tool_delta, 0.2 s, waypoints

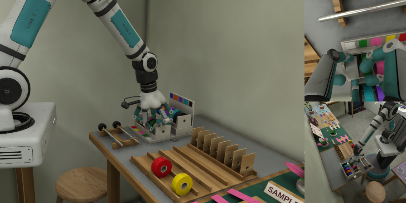R 29 403 1040, 19 98 9, 53 -18 83, 49, tips 0 -20 144, 25 -8 109, 16 22 109, -29 41 148, -26 -9 108. Base. Camera 448, 1 28 96, 100 -4 0

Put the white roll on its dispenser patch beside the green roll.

R500500501500500500501t500495500i500500500m499499501r497504500l500500500 B500500500
